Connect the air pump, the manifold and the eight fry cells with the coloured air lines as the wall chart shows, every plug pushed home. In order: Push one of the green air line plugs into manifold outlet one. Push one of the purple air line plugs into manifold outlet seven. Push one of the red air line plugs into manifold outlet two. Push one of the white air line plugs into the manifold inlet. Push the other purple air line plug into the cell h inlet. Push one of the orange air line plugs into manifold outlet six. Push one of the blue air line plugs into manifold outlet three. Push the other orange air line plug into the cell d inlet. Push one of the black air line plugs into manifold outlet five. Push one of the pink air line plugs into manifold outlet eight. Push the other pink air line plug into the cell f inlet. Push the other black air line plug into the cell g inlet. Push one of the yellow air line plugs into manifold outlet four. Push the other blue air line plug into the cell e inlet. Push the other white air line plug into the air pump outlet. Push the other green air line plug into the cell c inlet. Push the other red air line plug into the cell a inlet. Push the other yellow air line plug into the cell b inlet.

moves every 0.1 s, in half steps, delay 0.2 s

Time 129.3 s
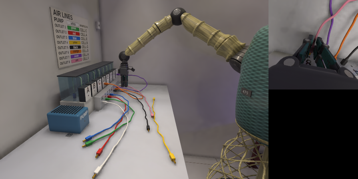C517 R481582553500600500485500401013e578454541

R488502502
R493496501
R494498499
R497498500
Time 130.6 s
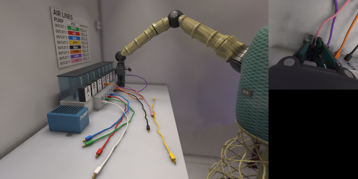C517 R474582554501600500485500401013e573458540

R493498501
R497498500500500503515
R499498498
R502500499
hold
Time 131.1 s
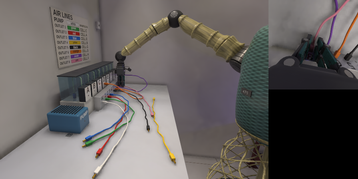C517 R474582554501600500486500401027e573458540

R504494499
R513476497
R525452495e535466507
R530424493500496500500e547454510
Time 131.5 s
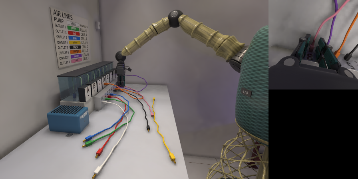C517 R475581554500600500486500401028e573457540

R532408492500490500532e554448505
R524404482500482500500e550450500
R520412468500476497500e543456495
R525440440500470497500e535460492
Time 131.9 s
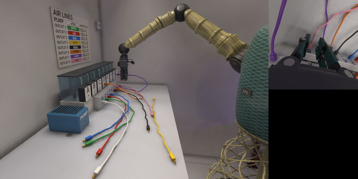C517 R481565552499600500491500400032e583448541

R533472415502468499500e529464488
R539490403500466500500
R539496400499464498500
R540500401499462498500
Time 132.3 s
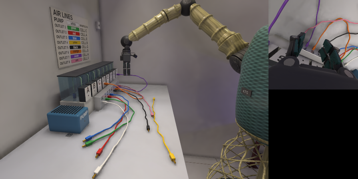C517 R486554541500600501510501401060e592438540

R539500403500460500500e515482490
R539500400499458498500e512486493
R540498401499456498500e509488492
R540500401499456498500e508488491
